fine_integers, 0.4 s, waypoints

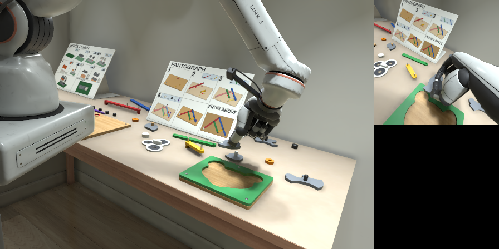R 348 -467 79, 10 36 -93, 98 -17 4, 0, tips 25 52 154, 26 80 156, 9 64 89, -15 61 79, -31 59 72. Base. Camera -452 -453 369, 94 15 -30, 19 -98 9
34759,-46653,7896,-22025,-18675,-4714,0,2521,5215,15381,2627,7985,15613,942,6438,8867,-1472,6079,7935,-3111,5917,7242,0,0,0

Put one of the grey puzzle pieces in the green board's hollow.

31527,-43109,5607,-19079,-21130,-4287,19,2561,5743,15180,2721,7537,15346,944,6441,8858,-1470,6098,7895,-3025,5889,7304,-11,-2,0
